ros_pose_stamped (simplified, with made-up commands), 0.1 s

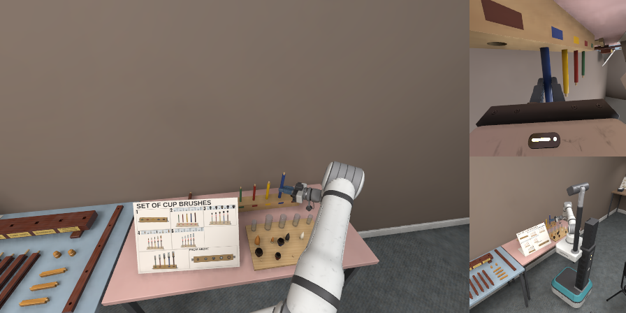R 652 -274 123, 68 70 -22, -72 69 1, 15. Base. Camera 10 131 819, 81 -18 -56, -22 -98 0
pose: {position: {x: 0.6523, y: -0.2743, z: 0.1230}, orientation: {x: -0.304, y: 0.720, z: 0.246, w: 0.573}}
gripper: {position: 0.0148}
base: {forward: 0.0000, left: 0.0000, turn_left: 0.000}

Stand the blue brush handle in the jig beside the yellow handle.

pose: {position: {x: 0.6528, y: -0.2739, z: 0.1198}, orientation: {x: -0.303, y: 0.721, z: 0.247, w: 0.573}}
gripper: {position: 0.0003}
base: {forward: -0.0002, left: 0.0000, turn_left: 0.000}
